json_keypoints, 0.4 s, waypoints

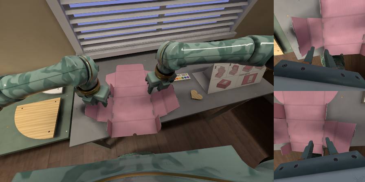R 418 -120 162, 8 10 -99, 25 -96 -8, 41. L 375 131 159, 4 2 -100, -33 -94 -4, 33. Base. Head -6 56. Camera 153 -7 563, 55 -6 -83, -11 -99 0
{"right": {"points": [408.6, -132.6, 280.6, 410.5, -90.7, 164.1, 426.0, -149.9, 159.2]}, "left": {"points": [370.1, 128.5, 278.8, 365.7, 106.4, 158.0, 383.5, 156.6, 159.9]}, "base": [0.0, 0.0, 0.000], "head": [-0.106, 0.978]}

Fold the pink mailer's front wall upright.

{"right": {"points": [412.1, -75.7, 229.2, 402.1, -6.3, 125.9, 457.5, -46.1, 116.7]}, "left": {"points": [304.3, 53.7, 256.5, 280.0, 37.3, 132.2, 356.9, 76.7, 142.5]}, "base": [0.0, -0.1, 0.000]}
